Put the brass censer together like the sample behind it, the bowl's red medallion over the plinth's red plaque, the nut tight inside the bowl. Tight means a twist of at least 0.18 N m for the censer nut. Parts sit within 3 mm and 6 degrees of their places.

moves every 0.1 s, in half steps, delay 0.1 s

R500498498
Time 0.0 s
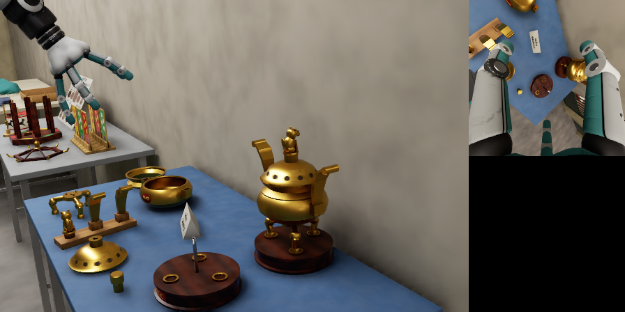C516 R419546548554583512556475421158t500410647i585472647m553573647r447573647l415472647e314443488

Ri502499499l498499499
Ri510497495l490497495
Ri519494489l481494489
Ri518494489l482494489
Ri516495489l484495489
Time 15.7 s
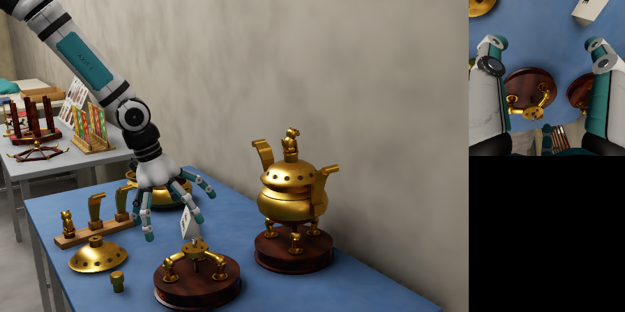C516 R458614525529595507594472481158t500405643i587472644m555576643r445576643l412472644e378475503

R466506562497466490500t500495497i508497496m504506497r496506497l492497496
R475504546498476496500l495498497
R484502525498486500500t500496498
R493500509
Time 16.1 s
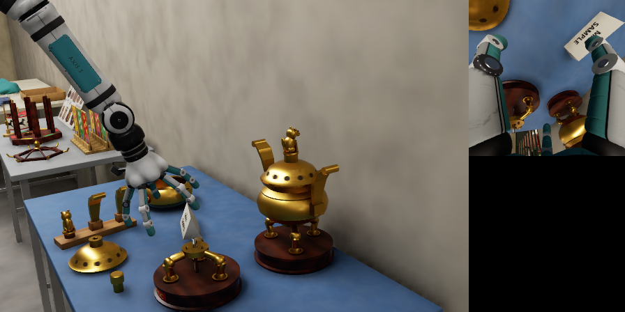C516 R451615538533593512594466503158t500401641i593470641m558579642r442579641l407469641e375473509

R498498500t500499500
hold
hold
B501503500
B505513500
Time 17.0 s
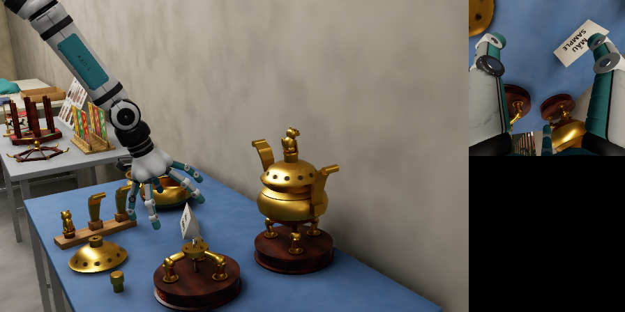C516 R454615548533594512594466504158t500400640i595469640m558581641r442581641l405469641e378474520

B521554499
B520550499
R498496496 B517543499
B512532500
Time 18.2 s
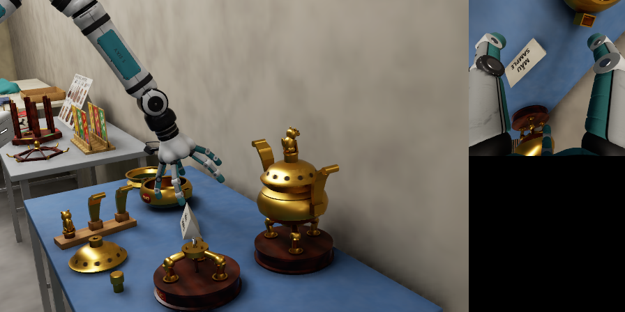C516 R465615582533594512594466504158t500400640i595469640m558581641r442581641l405469641e388474553

hold
R493498509500498500500
R486500523500494500500
R475502542496486504500
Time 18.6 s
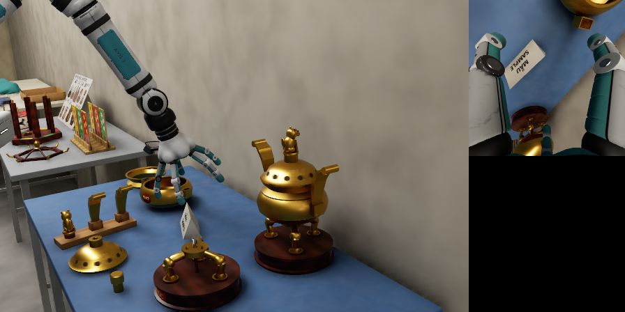C516 R464615584533594513594467506158t500400640i595469640m558581641r442581641l405469641e388473554

R464502561492474507500
R459504573490464507500
R455506579488458507500
R453508581489454509500
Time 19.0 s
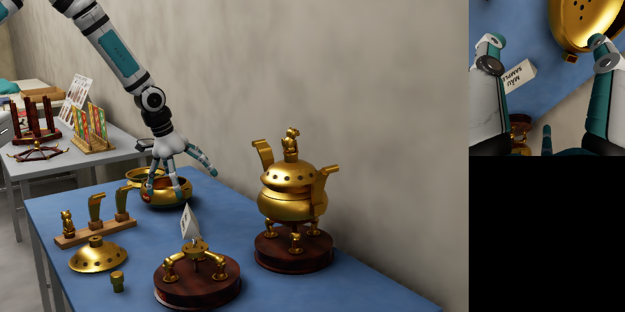C516 R456617597526596513592472528158t500400640i595469640m558581641r442581641l405469641e386474560

R453508581489454509500
R455508581485454513500
R455508579483454519500
R459510575483460521500
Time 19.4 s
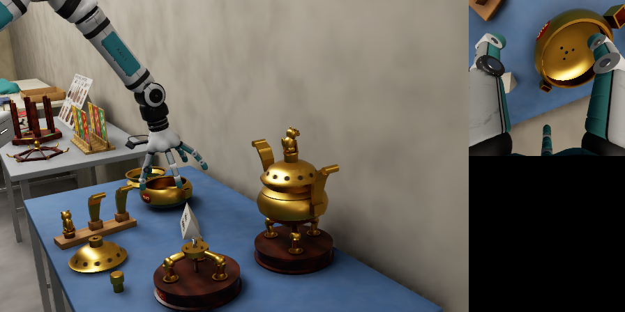C516 R446619616513599508578485561158t500400640i595469640m558581641r442581641l405469641e384478570

R464512567485470519500
R475512546491482513500
R484512523496490506500
R492506507
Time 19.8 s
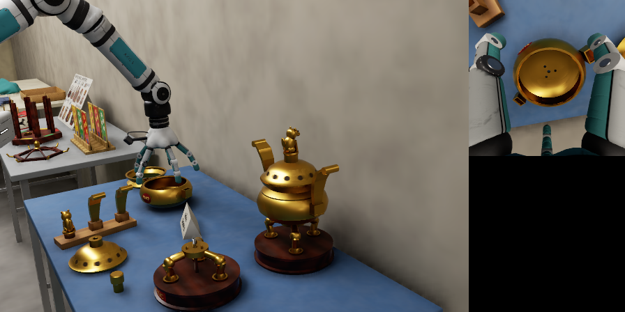C516 R439622628501600500565500576158t500400640i595469640m558581641r442581641l405469641e384487580

hold
hold
hold
R500508500
R500520500
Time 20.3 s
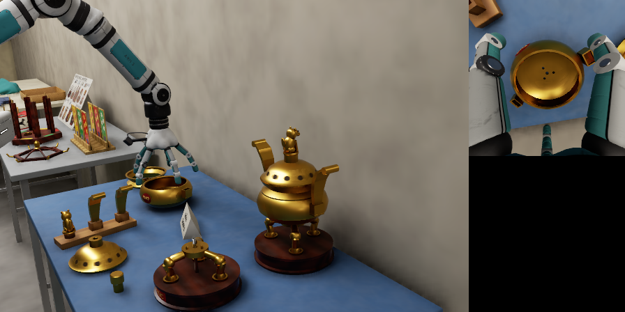C516 R439623629500600500564500577158t500400640i595469640m558581641r442581641l405469641e384489581

R498534498
R498540498
R500544498
R500542500
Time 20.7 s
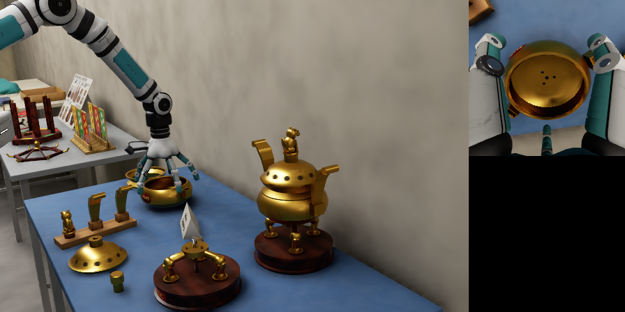C516 R439631629500600500564500576158t500400640i595469640m558581641r442581641l405469641e386493582

R498534498
R498524498
R498510498
R498502498
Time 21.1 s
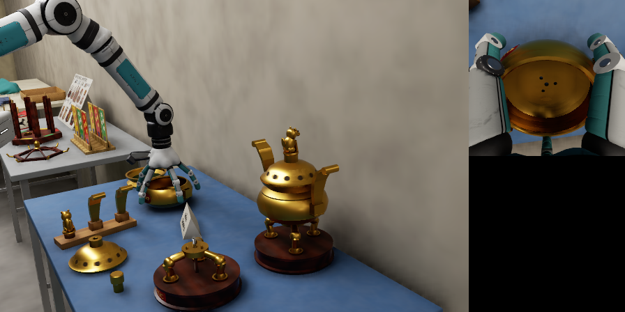C516 R439638629500600500564500576158t500400640i595469640m558581641r442581641l405469641e388499584

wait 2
Rt500502501m499499501l501501501
Rt500505503i497501502m497496503r502497503l504502503
Rt500509505i494502504m495493505r504494505l508503505
Rt500510505i491503506m494491505r506491506l510503505
Rt500509504i491503505m493491504r507490504l511503504
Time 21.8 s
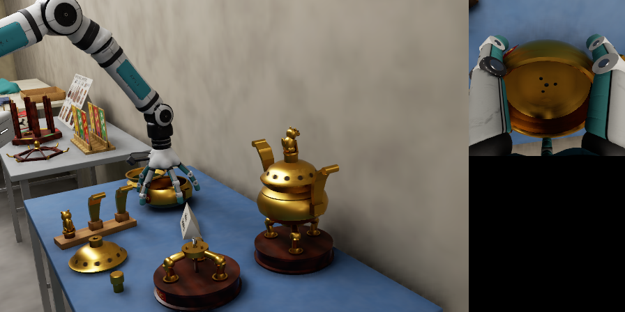C516 R439639629500600500564500576158t500406644i591470643m555576644r444577644l410471644e388499584

Rt500495498i490503503m494491502r507490502l499500500
Rt500500499i494502503m494491504r504494503l505501503
Rt500515504i477508507m483477507r514481507l525508507
Rt500531507i459514507m473463505r525466507l546515507
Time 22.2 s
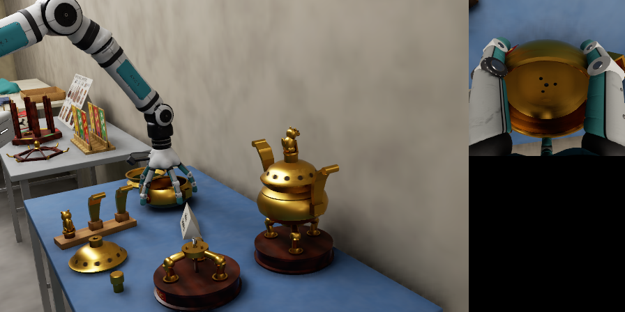C516 R439639629500600500564500576158t500405644i586471645m552571646r447571645l411471645e388499584

Rt500533507i451517505m469457503r530460505l552517505
R498496496i452516504r529460504
R498484498t500531506i453515504l548514504
R500466496
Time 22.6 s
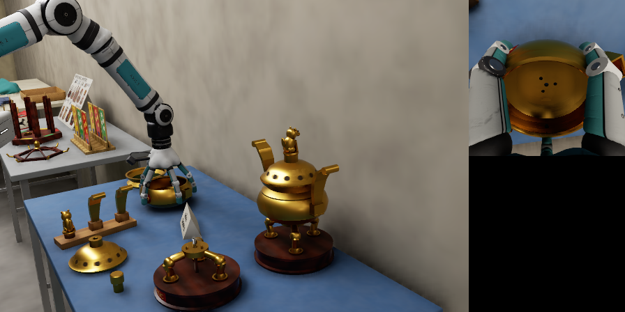C516 R439638629500600500565501576158t500410645i583473646m550569647r449570647l416473646e387499584

R505438482
R513416461t500530506i452516504m468457502r530459504l548515505
R518408433
R522422412
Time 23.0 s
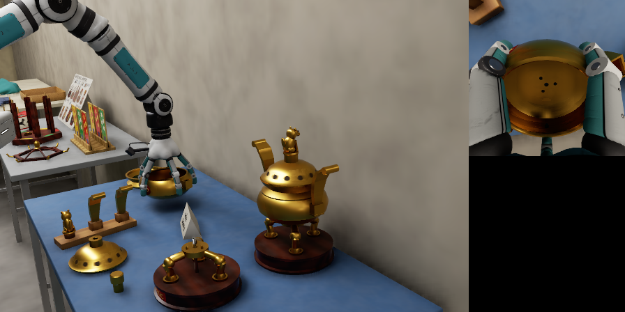C516 R440628623500600500564500577158t500410645i583472646m551569647r449570647l416474646e386491580

R525440402500502500500
R525454398
R527458398500504500500
R525460396500508500500
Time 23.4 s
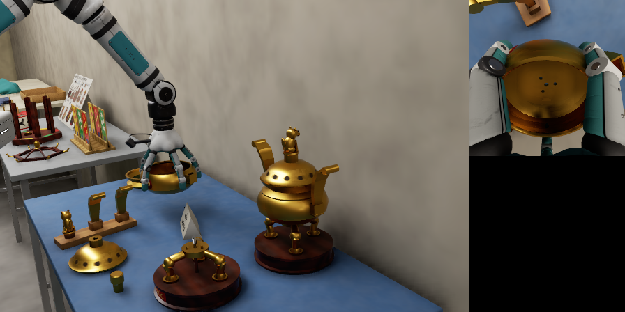C516 R447617599500600501566499575158t500409645i583472646m550569647r449570647l416473646e387478564

R525464394498512500500
R525466392498512500500
R525468392500512500500
R525468392500514498500
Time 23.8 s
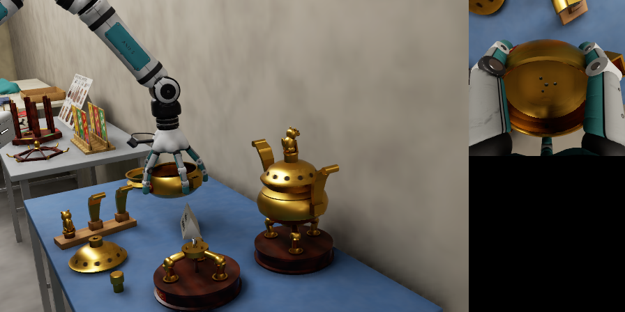C516 R453612575500600501572499569158t500409645i583472646m550569647r449570647l416473646e388473552

R523468394498514498500
R523468394498512500500
R523468394498512500500
R523470392500512500500
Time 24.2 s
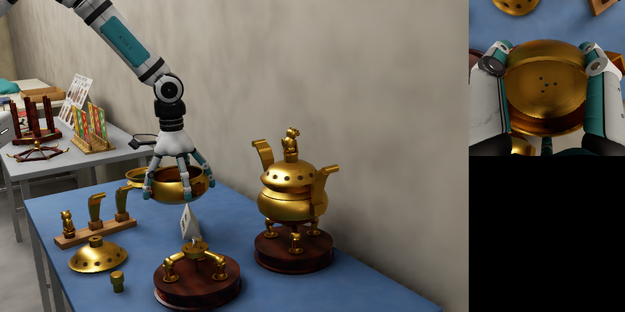C516 R458608555500600501578499563158t500409645i583472646m550569647r449570647l416473646e389471543

R523470392500514500500
R523470392498514500500
R523472392498512500500
R523474392498512498500
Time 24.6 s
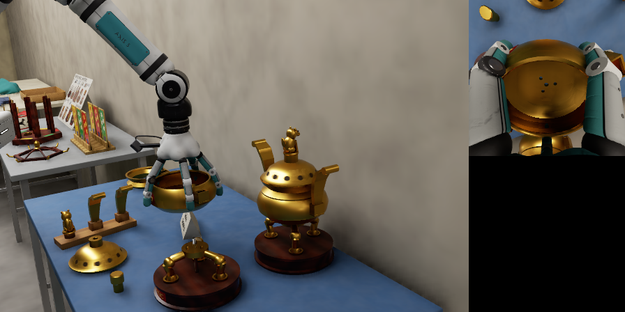C516 R464604532500600501584500555158t500409645i583472646m550569647r449570647l416473646e389470532

R523476392500512498500
R521480392500510500500
R519490400498506500500
R516500415i453516504l549514505
